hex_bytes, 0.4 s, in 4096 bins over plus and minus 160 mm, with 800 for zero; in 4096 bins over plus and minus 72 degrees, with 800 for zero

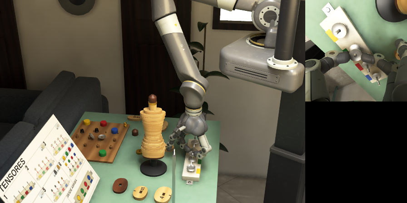R 139 924 1379, 0 100 -1, -68 1 73, 22, tips 0 -25 158, 30 95 176, 0 21 160, -30 97 176. Base. Camera 981, -1 45 89, 100 1 0

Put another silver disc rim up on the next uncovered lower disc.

8017FF876800800800F3F800800800800800800800800800800800800800800800
